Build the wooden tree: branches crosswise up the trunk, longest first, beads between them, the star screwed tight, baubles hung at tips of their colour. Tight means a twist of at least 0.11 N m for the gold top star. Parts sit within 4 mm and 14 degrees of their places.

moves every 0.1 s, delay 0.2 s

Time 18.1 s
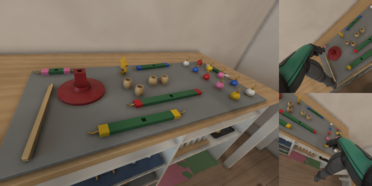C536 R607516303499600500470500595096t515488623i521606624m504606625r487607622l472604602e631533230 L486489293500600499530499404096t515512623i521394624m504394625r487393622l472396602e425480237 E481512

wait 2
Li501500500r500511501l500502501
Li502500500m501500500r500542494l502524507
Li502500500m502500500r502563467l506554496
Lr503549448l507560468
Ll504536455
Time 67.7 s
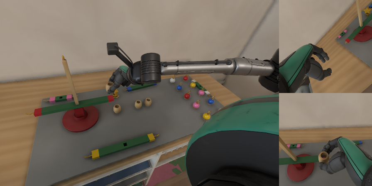C541 R480576348444583501501500600029t515524624i524568625m507568625r490542557l478541552e592529316 L389553283500600500514500401026t515473624i524433625m506432625r490460566l478461560e387536181 E460534

R462454498
R459456498
R459458498
R462465498
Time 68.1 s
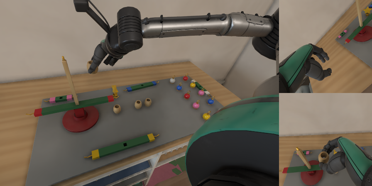C541 R465555347444583500501501600029t515524624i524568625m507568625r490542557l478541552e577509321 L389553283500600500514500401026t515473624i524433625m506432625r490460566l478461560e387536181 E460534

R469474499
R481486500
R491496500
hold
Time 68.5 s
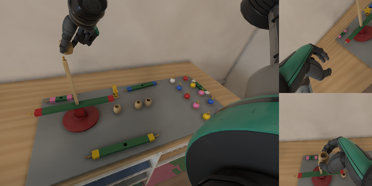C541 R449540346444583500501501600029t515524624i524568625m507568625r490542557l478541552e562496320 L389553283500600500514500401026t515473624i524433625m506432625r490460566l478461560e388536181 E460534

R500500500500500501500
hold
hold
R500503499500500499500
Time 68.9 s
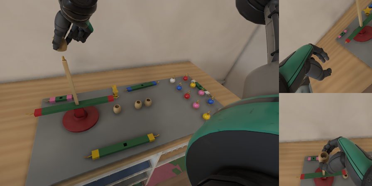C541 R446540346443582500501501600029t515524624i524568625m507568625r490542557l478541552e559495320 L389553283500600500514500401026t515473624i524433625m506432625r490460566l478461560e387536181 E460534

R499508499501500498500
R499513498
R499516498500500499500
R500517499e497507505
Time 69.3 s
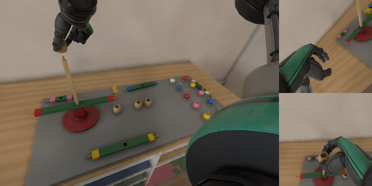C541 R446541346444583500501501600029t515524624i524568625m507568625r490542557l478541552e558495320 L389553283500600500514500401026t515473624i524433625m506432625r490460566l478461560e387536181 E460534

R501517499
R501520500
R500524500
R499529500
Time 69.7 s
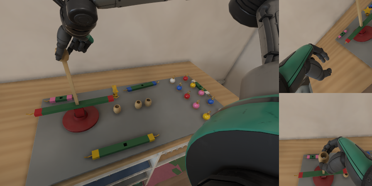C541 R446548345445584500501500600029t515524624i524568625m507568625r490542557l478541552e557497322 L389553283500600500514500401026t515473624i524433625m506432625r490460566l478461560e387536181 E460534

R500534500
R500538500
R500540499
R501540499
